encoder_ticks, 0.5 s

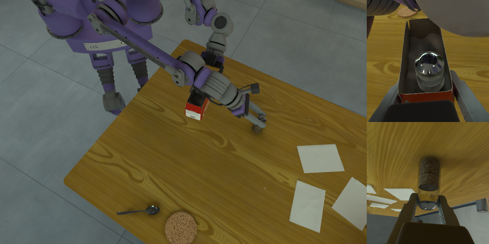R joints -42 77 93 23 42 142, 578 490 826, 29 69 -67, -92 39 0, 33. L joints 36 23 147 58 70 -83, 444 308 860, 66 -45 -60, -56 -83 0, 65. Torso joints 285. Camera 942 143 1608, -47 9 -88, 22 98 -2
1569,2924,3102,2304,2527,3663,33,2453,2314,3718,2706,2846,1104,65,285

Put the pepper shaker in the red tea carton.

1571,2773,3150,2296,2523,3675,27,2453,2313,3718,2707,2846,1103,59,285
